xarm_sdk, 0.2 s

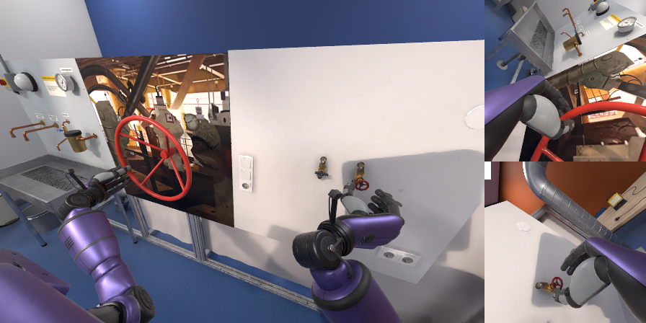R 758 -179 1168, 100 0 -1, 0 -99 -15, 61, tips 27 38 218, 37 125 219, 7 125 219, -22 126 213, -48 130 192. L 707 973 1054, 99 -13 5, -13 -93 35, 15, tips 27 -62 217, 37 -102 220, 7 -104 219, -22 -101 214, -48 -102 191. Camera 131 34 1558, 82 33 -47, 37 -93 0
right.set_servo_cartesian([758.1, -178.6, 1168.1, -93.5, -81.5, -86.7])
right.set_gripper_position(307)
right.move_thumb(26.7, 38.4, 217.9)
right.move_index(36.6, 125.1, 219.4)
right.move_middle(6.8, 125.4, 219.2)
right.move_ring(-21.7, 126.1, 212.8)
right.move_little(-47.7, 129.9, 191.6)
left.set_servo_cartesian([706.8, 973.2, 1053.6, 82.4, -69.1, 89.9])
left.set_gripper_position(77)
left.move_thumb(26.8, -61.8, 217.1)
left.move_index(36.9, -102.5, 219.6)
left.move_middle(7.3, -103.7, 219.0)
left.move_ring(-22.0, -100.9, 213.6)
left.move_little(-48.3, -101.8, 191.2)

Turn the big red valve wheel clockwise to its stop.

right.set_servo_cartesian([754.5, -174.0, 1168.1, -268.6, -86.4, 88.9])
right.move_thumb(26.7, 37.7, 217.3)
right.move_index(36.4, 125.8, 219.4)
right.move_little(-47.7, 130.1, 191.6)
left.set_servo_cartesian([706.3, 973.0, 1053.7, 82.3, -69.0, 90.0])
left.set_gripper_position(1)
left.move_thumb(29.8, -94.6, 204.5)
left.move_index(35.8, -83.9, 212.7)
left.move_middle(7.4, -95.2, 215.2)
left.move_ring(-21.9, -94.8, 211.5)
left.move_little(-48.2, -101.9, 191.2)
